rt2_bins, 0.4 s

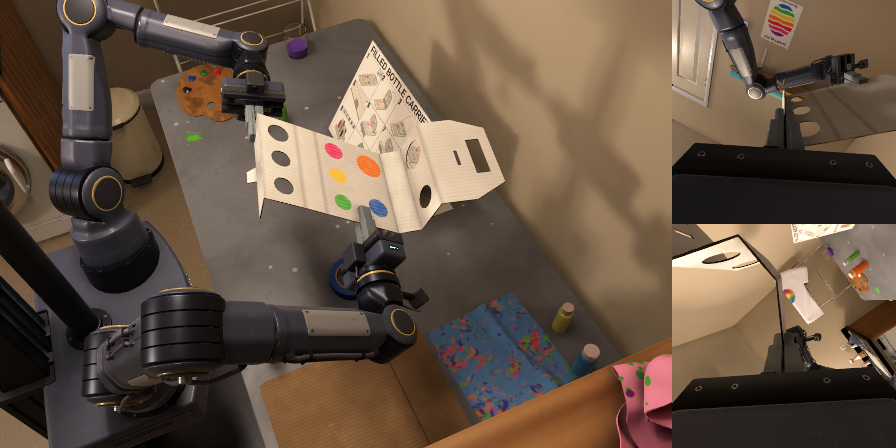R 512 -142 456, 25 97 0, -56 14 -82, 1. L 395 48 528, -24 -97 0, 93 -23 -29, 1. Base. Camera 298 -717 1250, 17 58 -80, 93 -37 -8

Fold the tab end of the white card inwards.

0 128 128 128 128 128 128 255 119 130 133 149 207 132 255 128 128 128
